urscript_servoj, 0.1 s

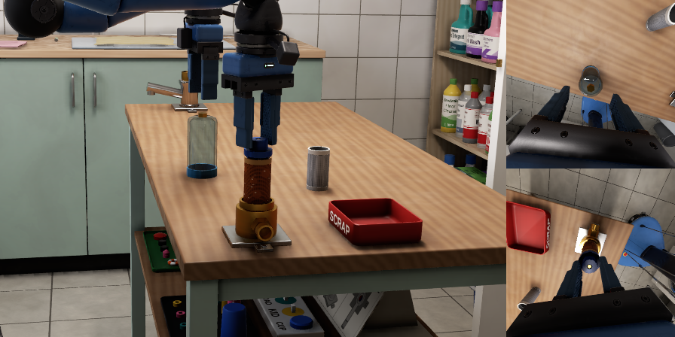R joints -35 38 53 0 -91 -98, 548 114 154, 0 0 -100, -73 -69 0, 34. L joints 37 10 99 0 -110 169, 408 465 165, 0 0 -100, 44 -90 0, 75. Torso joints 845. Base. Camera 669 -1082 408, -10 96 -24, 99 11 3
servoj([-0.6147, 0.6666, 0.9277, -0.0028, -1.5921, -1.7129]) # right
rq_move(163) # right
servoj([0.6510, 0.1791, 1.7287, 0.0018, -1.9115, 2.9465]) # left
rq_move(52) # left
set_torso([0.845])
set_base([0.000, 0.000, 0.0000])

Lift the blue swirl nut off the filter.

servoj([-0.6142, 0.6715, 0.9171, -0.0030, -1.5884, -1.2335]) # right
servoj([0.6505, 0.1800, 1.7271, 0.0016, -1.9110, 2.9471]) # left
set_base([0.000, 0.000, -0.0002])
